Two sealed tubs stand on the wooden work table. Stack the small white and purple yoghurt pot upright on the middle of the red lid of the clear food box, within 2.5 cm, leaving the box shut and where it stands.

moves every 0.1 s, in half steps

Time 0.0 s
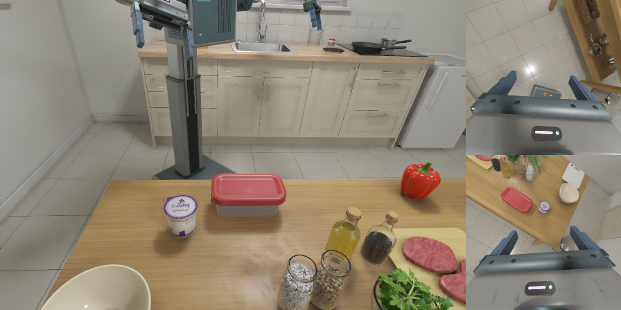C533 R464531404518573434423468444110e366480458 L602534585526590465452481414110e574471693

R497498501 L499498502
hold
R500500496499500497500
R502502486499500493500
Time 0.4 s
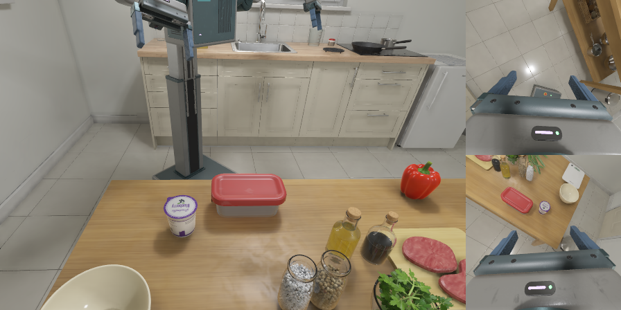C533 R464531404518573434423469444110e366480458 L602534585526590466452481414110e573470692

R505506472498500488500
R507510457497500486500
R507516447497500481500
R507522436494500478500
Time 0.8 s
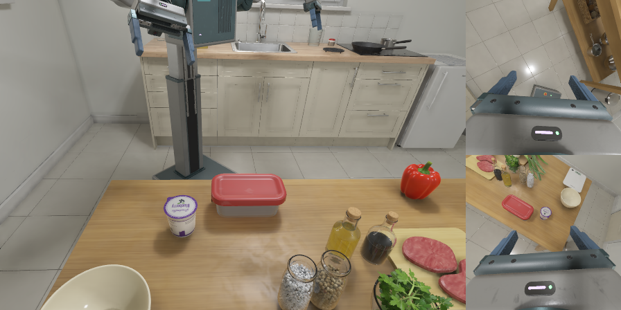C533 R466533396525570433421475444110e365488456 L602534585526590465452481414110e573470692

R507532427495502476500
R504542419493502475500e497620486 L497498503
R501552416493504475500e504634491
R500566418494506474500
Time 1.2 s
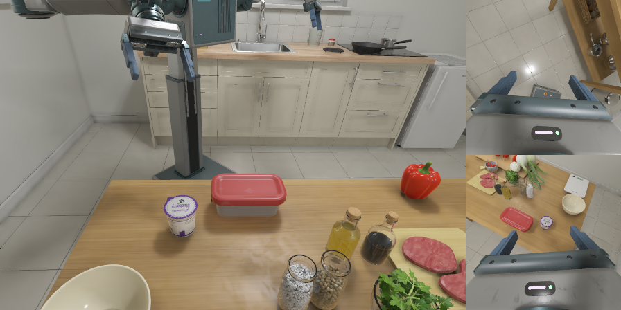C533 R467541382533564431417485446110e364508454 L602534585526590465452481414110e574471693

R497578419493508475500
R497592425494508478500
R496602433494508482500
R498608443495508485500
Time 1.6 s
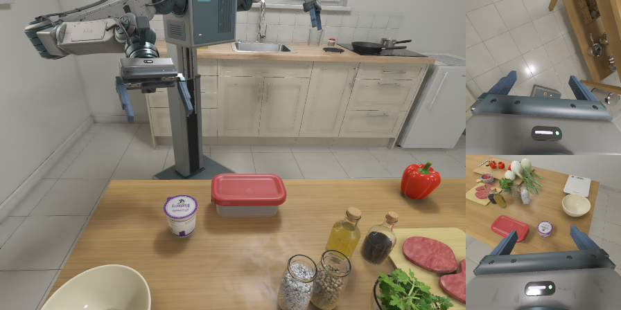C533 R466557369538557427413494450110e368534455 L602534585526590466452481414110e574471693

R502614455496508488500
R506614466498508490500
R507610477499506493500
R508600486500506496500
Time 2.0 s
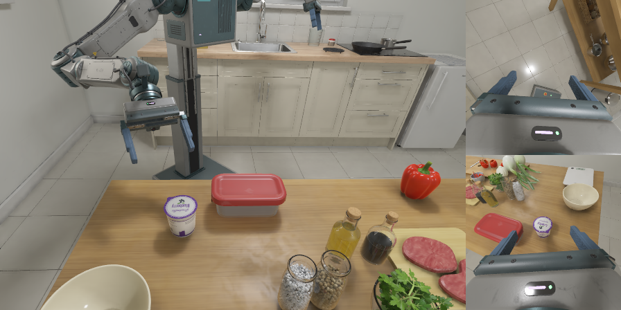C533 R467577363538554425411498454110e375556460 L602534585526590466452481414110e574471693

R509588493500504496500
R510572498
R506554500501502498500
R504532502
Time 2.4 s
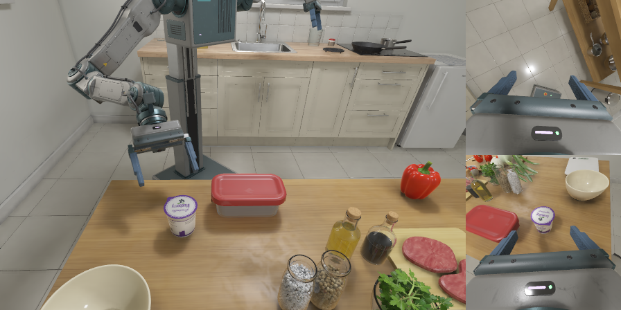C533 R469589362537554425410500455110e381567464 L602534585526590466452481414110e574471693

R501514503
hold
hold
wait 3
R497494503
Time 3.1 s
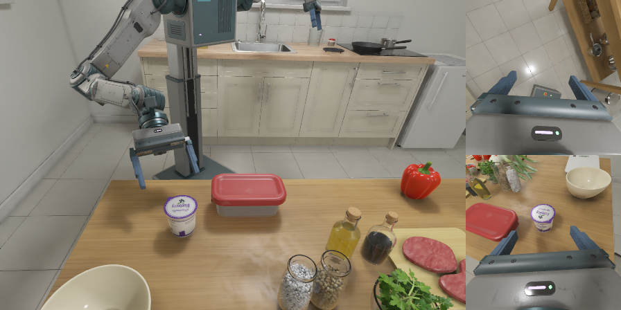C533 R469590362537554425410500456110e382569465 L602534585526590466452481414110e574471693

hold
hold
hold
hold
R502502494500500500476
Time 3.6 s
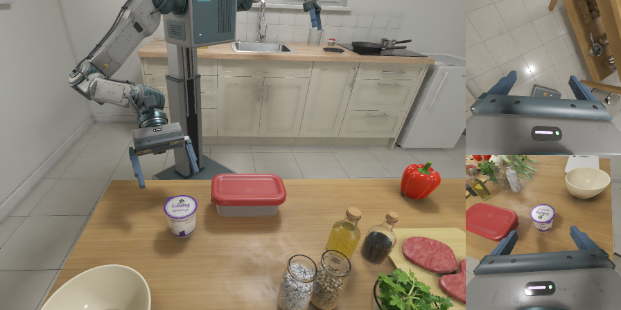C533 R469590362537554425410500456110e382568465 L602534585526590466452481414110e574471693

R506508485
R512518470
R518526458 L499498502
R525538445
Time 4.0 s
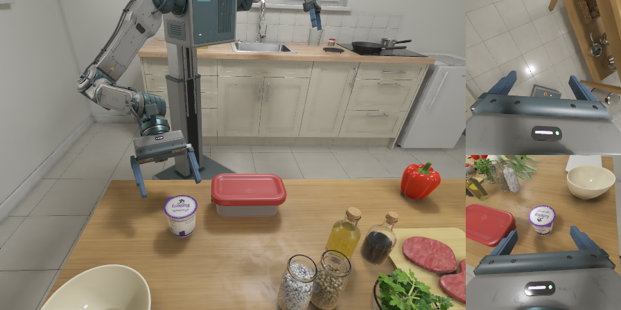C533 R471594357537554425410500456107e387572464 L602534585526590465452481414110e574471693

R531542437
R530542439
R528538444
R523532455
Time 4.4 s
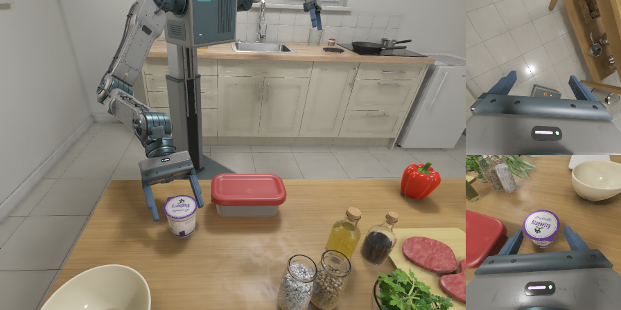C533 R476601346537554425410500456086e402578462 L602534585526590466452481414110e574471693

R519524465500500500484
R513516475
R510510482
R504506491
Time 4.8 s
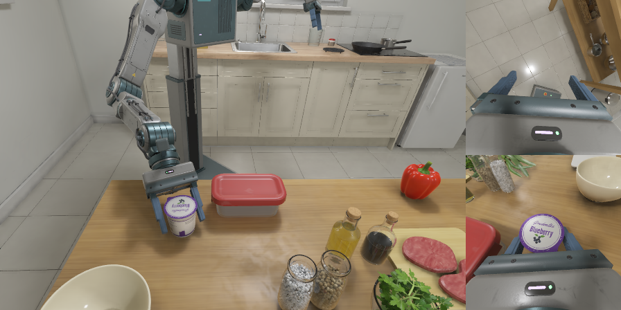C533 R479605342537555425410500455070e410578460 L602534585526590465452481414110e574471693

hold
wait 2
R499496502500500500497
R499496502500500500496
hold
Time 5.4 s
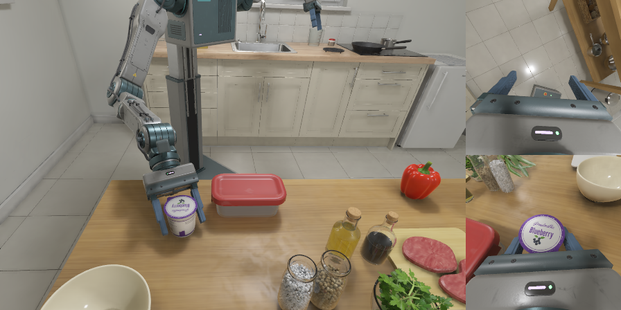C533 R479605341537555425410500456070e411578460 L602534585526590465452481414110e574471693

hold
R497498501498500499497
hold
R497498501500500500497
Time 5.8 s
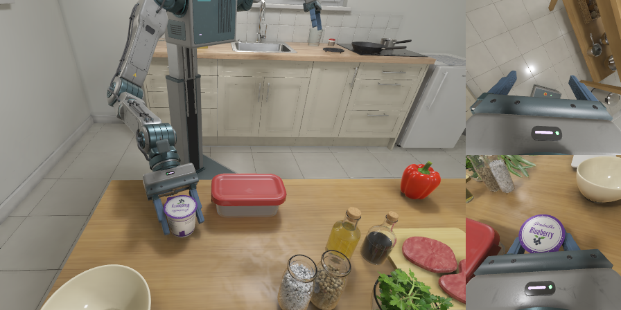C533 R479605341537554425410500456063e411579460 L602534585526590466452481414110e574471693

hold
hold
R499496502500500500497
hold
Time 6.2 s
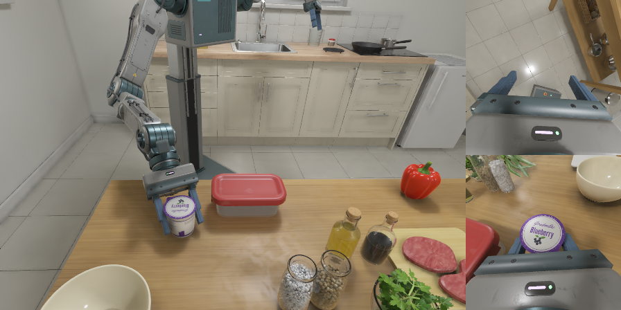C533 R479605341537554425410500456060e411578460 L602534585526590466452481414110e574471693

hold
R499484502
R499468502
R503444503
R510424508
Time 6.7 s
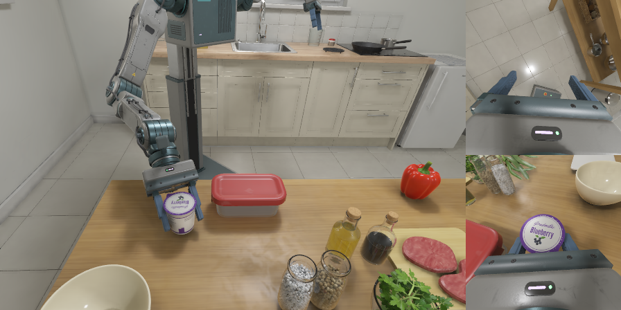C533 R479601341537555425410500456060e411578459 L602534585526590466452481414110e574471693

R524404515
R542394524
R564400533
R582416543
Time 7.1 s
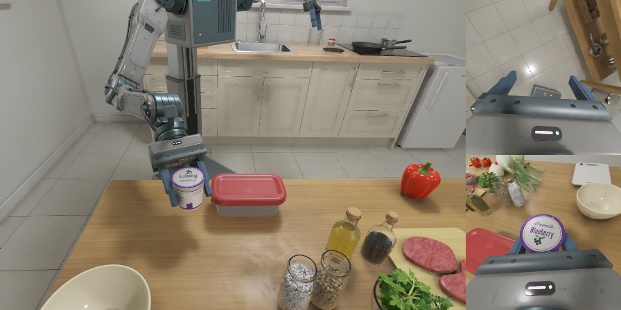C533 R485585344537554425410500456060e412575457 L602534585526590466452481414110e574471693

R598440550
R603460554
R601482553
R592498549
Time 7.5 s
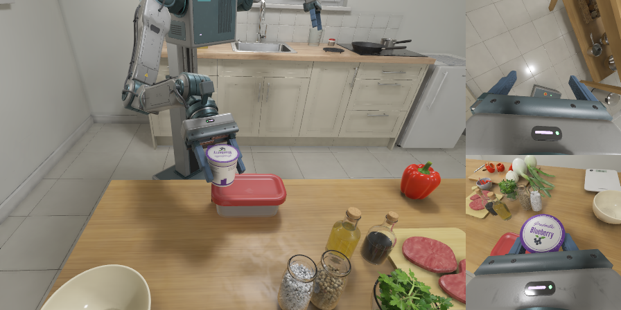C533 R502578353537555425410500456060e426579459 L602534585526590466452481414110e574470693

R576514541
R559522531
R537524520
R519520512
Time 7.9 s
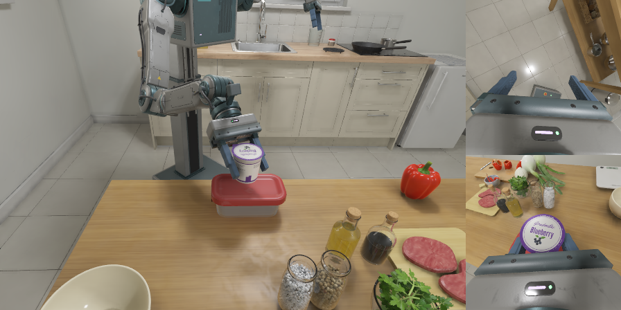C533 R514581358537554425410500456060e436583463 L602534585526590466452481414110e574471693

R506512507
R501506503
hold
hold
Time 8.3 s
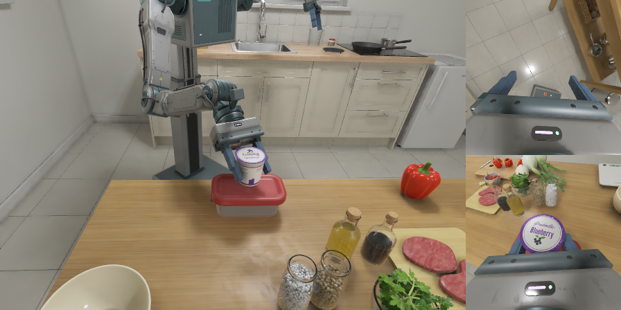C533 R515583359537554425410500456060e437584464 L602534585526590465452481414110e574471693

hold
R497500503
R497506503
R497514503
R497520501
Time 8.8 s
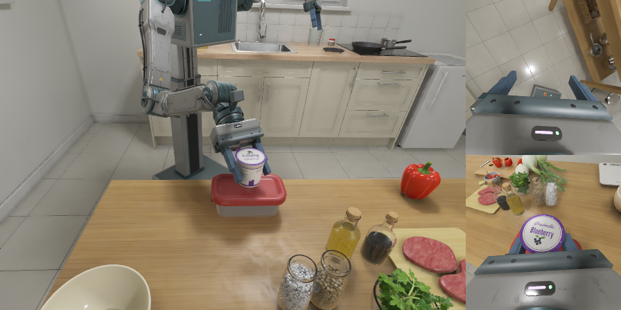C533 R515585359537554425410500456060e437584464 L602534585526590465452481414110e574471693

R497520501
R497518501
R497512501
R497508503
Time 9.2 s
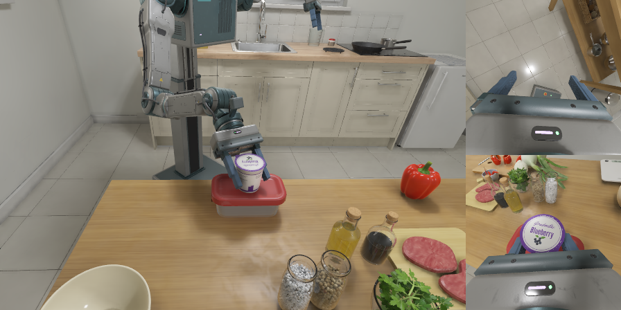C533 R515588359537554425410500455060e437585465 L602534585526590466452481414110e574471693

hold
hold
R499498502
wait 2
R497498501500500500524
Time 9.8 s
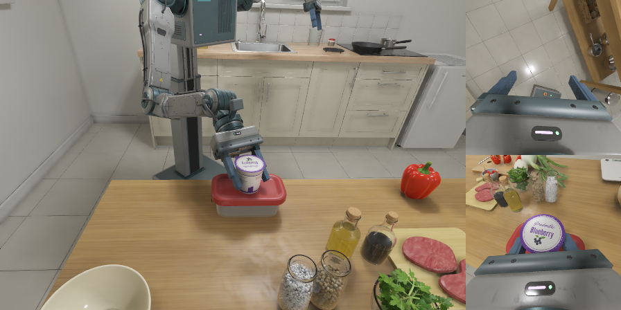C533 R515589359537554425410500456060e437585466 L602534585526590465452481414110e574471693

hold
hold
hold
hold
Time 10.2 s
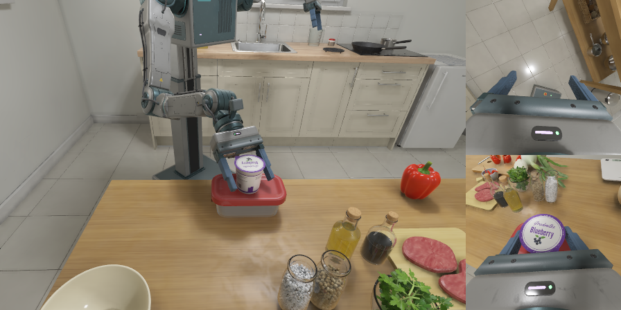C533 R515589359537554425410500455084e437585466 L602534585526590465452481414110e574471693

hold
R496494505500500500526
R493490512
R487480525
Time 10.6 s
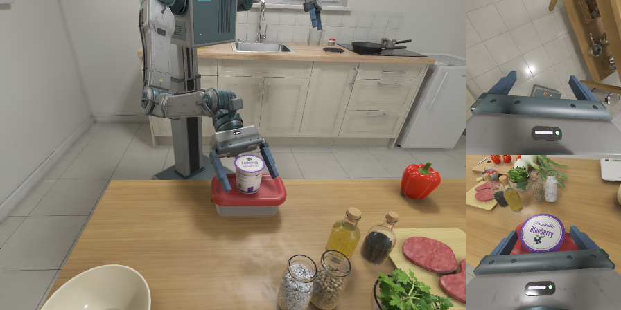C533 R514589360537555425410500456110e436586466 L602534585526590465452481414110e574471693

R479466539
R470450555
R464434570
R461422577
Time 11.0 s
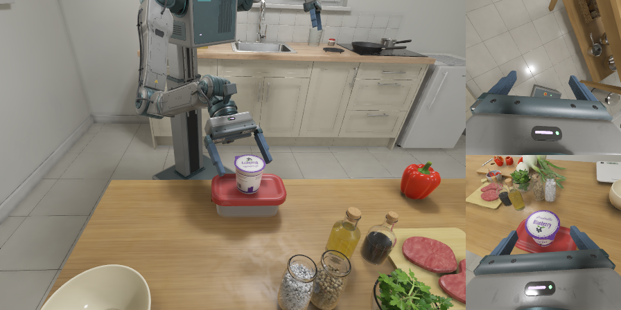C533 R510582368537554425410500455110e430587467 L602534585526590466452481414110e574471693

R459416576
R465418568
R470426555
R479442541
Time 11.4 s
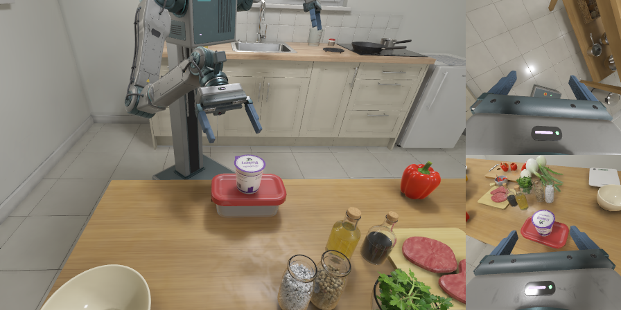C533 R505568380537554425410500455110e422586466 L602534585526590465452481414110e574471693

R484458528
R490474518
R494484508
hold
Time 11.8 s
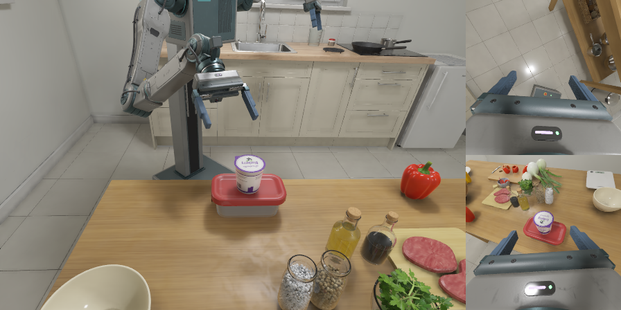C533 R503563384537554425410500455110e420585465 L602534585526590465452481414110e574471693

hold
hold
R497498501
hold
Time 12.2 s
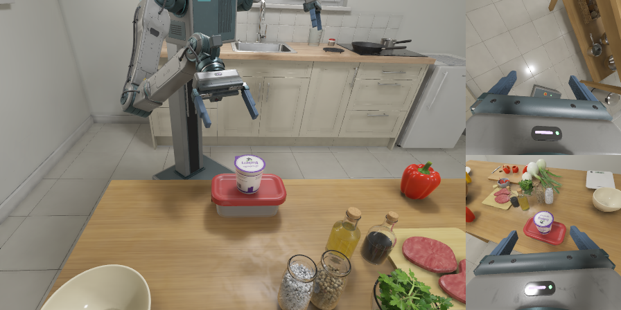C533 R503563384537555425410500455110e420584465 L602534585526590465452481414110e574471693

hold
hold
hold
hold
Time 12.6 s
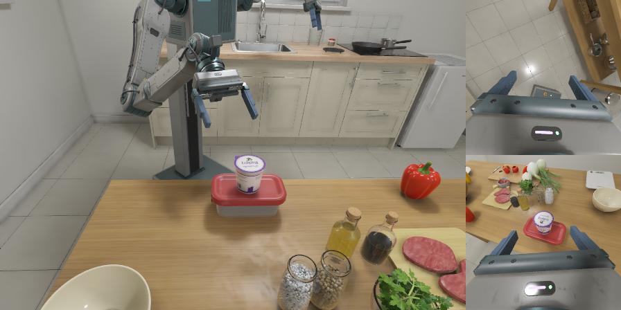C533 R503563384537554425410500455110e420584465 L602534585526590465452481414110e574471693

done
